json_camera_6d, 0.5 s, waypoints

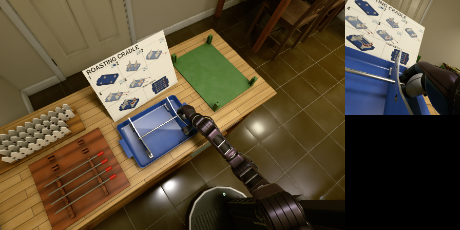R 35 -2 953, -42 22 88, -22 -97 14, 0, tips 13 36 103, 20 42 104, 5 42 104, -8 36 47, -18 35 43. Base. Camera 1695, 6 -42 -91
{"arm": {"position": [0.035, -0.002, 0.953], "rotation": [-0.883, 0.130, -0.451, -0.215, -0.966, 0.142], "gripper": 0.000, "thumb": [0.013, 0.036, 0.103], "index": [0.020, 0.042, 0.104], "middle": [0.005, 0.042, 0.104], "ring": [-0.008, 0.036, 0.047], "little": [-0.018, 0.035, 0.043]}, "base": [0.000, 0.000, 0.000]}

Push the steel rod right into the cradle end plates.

{"arm": {"position": [0.035, -0.002, 0.953], "rotation": [-0.882, 0.130, -0.452, -0.215, -0.966, 0.142], "gripper": 0.021, "thumb": [0.012, 0.022, 0.105], "index": [0.020, 0.055, 0.105], "middle": [0.005, 0.056, 0.105], "ring": [-0.008, 0.035, 0.051], "little": [-0.017, 0.033, 0.049]}, "base": [0.000, 0.000, 0.000]}
